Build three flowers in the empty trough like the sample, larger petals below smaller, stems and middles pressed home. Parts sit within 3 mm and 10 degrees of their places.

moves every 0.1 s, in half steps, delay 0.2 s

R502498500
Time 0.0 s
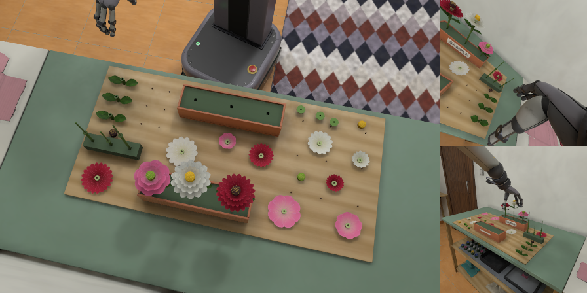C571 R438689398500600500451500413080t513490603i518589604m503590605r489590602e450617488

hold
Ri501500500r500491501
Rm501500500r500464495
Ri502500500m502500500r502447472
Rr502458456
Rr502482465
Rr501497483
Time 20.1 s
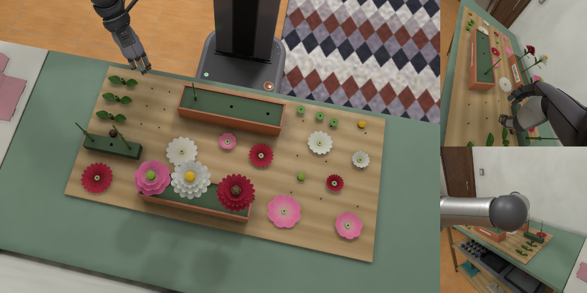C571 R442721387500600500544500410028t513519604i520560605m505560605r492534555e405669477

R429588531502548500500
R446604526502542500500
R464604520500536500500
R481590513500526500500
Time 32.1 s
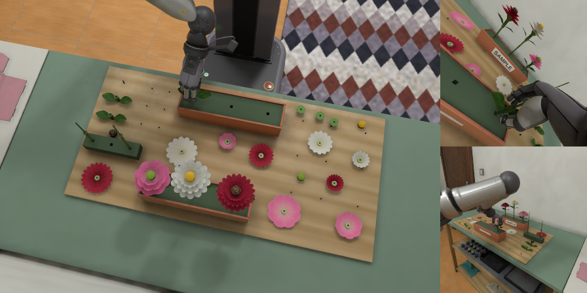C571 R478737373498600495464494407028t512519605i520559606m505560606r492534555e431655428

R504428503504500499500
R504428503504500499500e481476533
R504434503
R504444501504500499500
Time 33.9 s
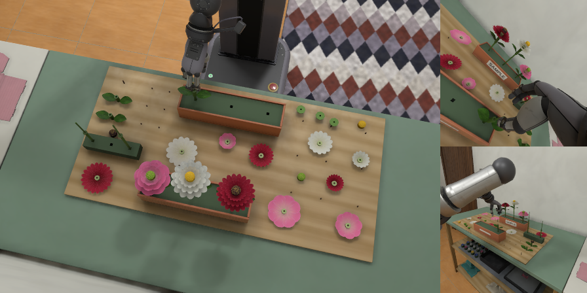C571 R484716371500600500463500407039t512514605i520565606m505566606r492534555e437644433

B508560500
B509564500
B509567500
B509569500
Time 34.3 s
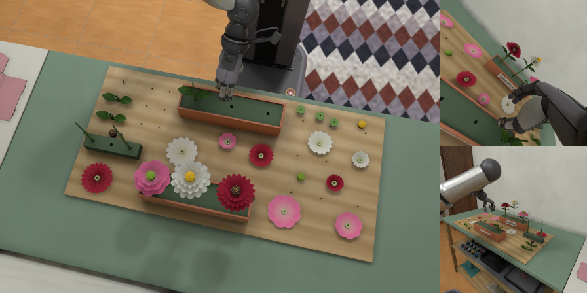C571 R505716363500600500463500407039t512514605i520565606m505566606r492534555e458644425

B509569501
B509567501
B508564500
B508560500
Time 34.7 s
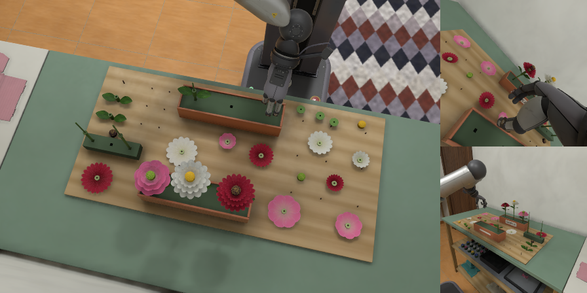C571 R533716353499600500463500407039t512514605i520565606m505566606r492534555e485644415

B507554500
B507549499
B505540500
B503530500
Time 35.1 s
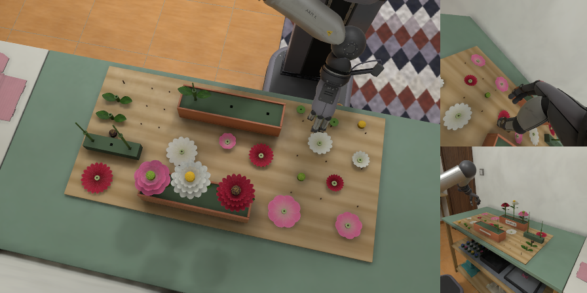C571 R559717341499600501464501407039t512514605i520565606m505566606r492534555e509644407

B502520500
B501510500
hold
hold
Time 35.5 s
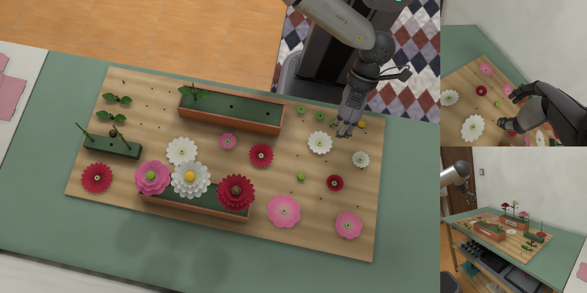C571 R571716339499600500463500407039t512514605i520565606m505566606r492534555e520644404

hold
hold
hold
R508504514500492500500
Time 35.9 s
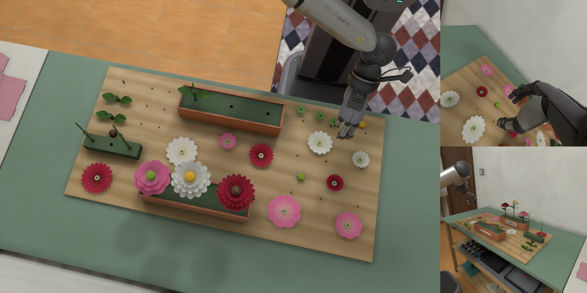C571 R571716339500600500463500407039t512514605i520565606m505566606r492534555e521644404

R509508528500482500500
R513524539500470500500
R514542543500462500500
R515556541500456500500
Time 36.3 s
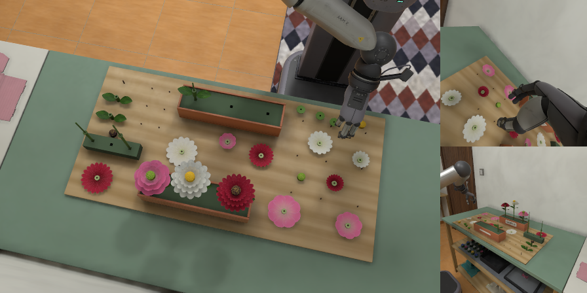C571 R572716339500600500466500406039t512514605i520565606m505566606r492534555e520645405

R513558539500454500500
R513556537500454500500
R514554535500454500500
R514552535500454500500
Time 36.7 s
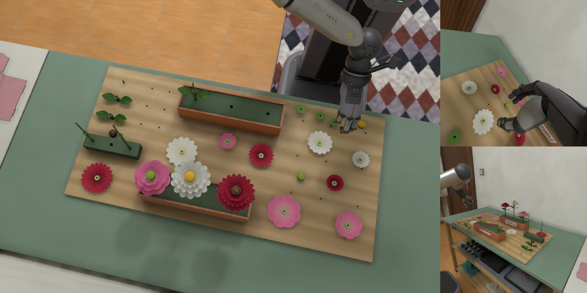C571 R574724346500600500491500400039t512514605i520565606m505566606r492534555e516649407

R514552535500452500500
R514554535500454500500
R513558537500454500500
R513562537500454500500
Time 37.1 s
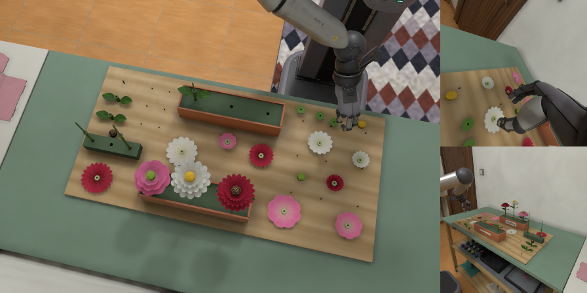C571 R576733352500600499519500402039t512514605i520565606m505566606r492534555e511654410

R513566537502456500500
R510562530502466500500
R508552522500478500500
R506534513500488500500
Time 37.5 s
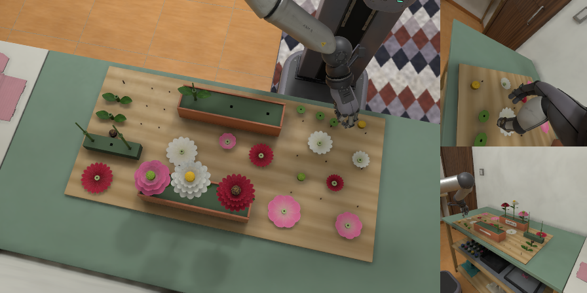C571 R577741357500600499542499409039t512514605i520565606m505566606r492534555e509660411

R505520507
hold
hold
hold
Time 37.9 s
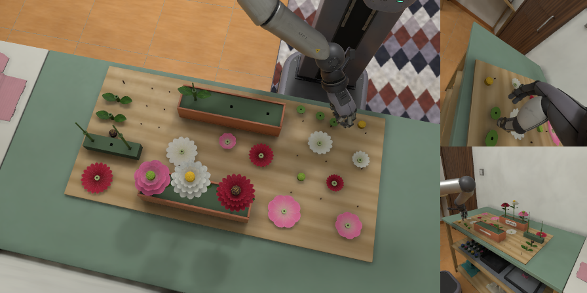C571 R578749360500600500554500416039t512514605i520565606m505566606r492534555e508664410

hold
hold
R501504506
R499506506
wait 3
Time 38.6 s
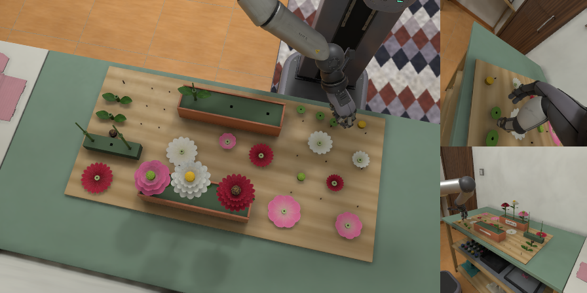C571 R578750360500600500554500416039t512514605i520565606m505566606r492534555e508665410

R503502505
hold
R503504505
R504516503
R504528501
R504542501
R504550503
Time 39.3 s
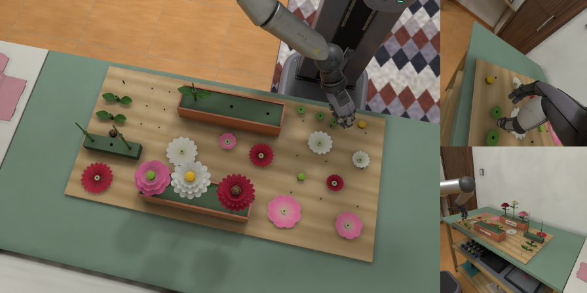C571 R578750360500600500554500416039t512514605i520565606m505566606r492534555e508665410

R503546505
R503536505
R501522504
R501514504
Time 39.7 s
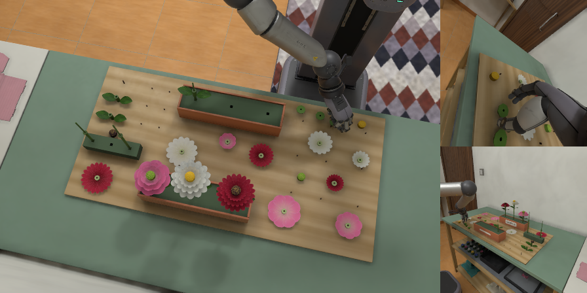C571 R578757360500600500554500416039t512514605i520565606m505566606r492534555e509671407

hold
hold
hold
Rt500507500i500495500m500495500
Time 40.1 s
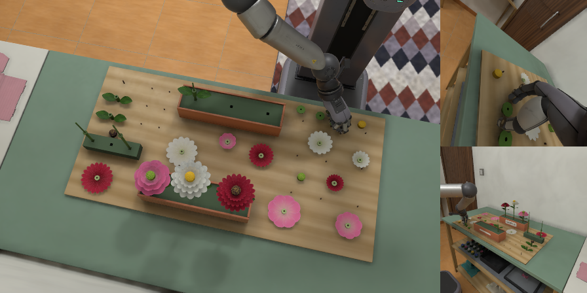C571 R578760359500600500554500416039t512514605i520565606m505566606r492534555e509673407

Ri500494500m500494500
Rt500507500i500494500m500494500
Rt500506500i500494500m500494500
Rt500505500i500494500m500494500
Rt500505500i500494500m500494500
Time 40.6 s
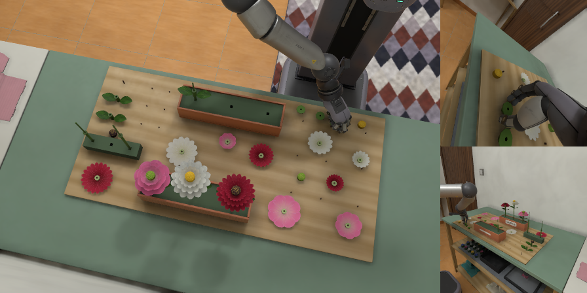C571 R578760359500600500554500416027t512520605i520560606m505560606r492534555e509673407

Rt500502499i500497499m500498499
Rt501506498m500497498r500500499
Rt501507498r500500498
Rm500498499r500500497
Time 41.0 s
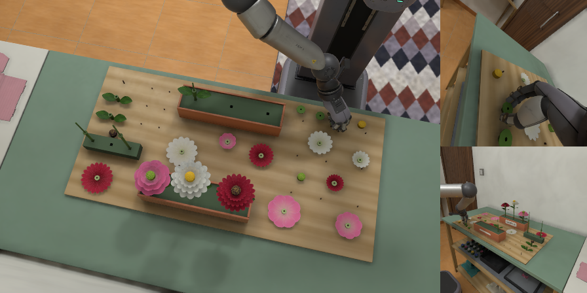C571 R578760359500600500554500416020t512522605i520555606m505556606r492534555e509673407

R503500505t500505499
R503492505
R501482504i499497500r500501498
R495468505
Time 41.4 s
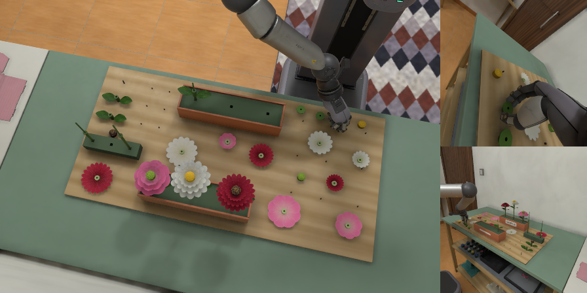C571 R578760359500600500554500416020t513523605i521556605m505556605r492534553e509673407

R487460506
R470456509
R451456511
R430456513
